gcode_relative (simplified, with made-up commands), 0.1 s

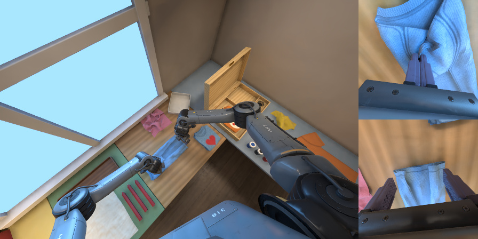R 408 -135 96, 0 0 -100, -94 -34 0, 94. L 300 91 31, 0 0 -100, 96 -26 0, 4. Base. Head -25 67. Camera 213 -24 951, 36 -17 -92, -42 -91 0

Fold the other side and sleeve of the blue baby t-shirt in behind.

T2 G91 G1 X0.0 Y0.0 Z0.0 A0.0 B0.0 C0.0 S0.0
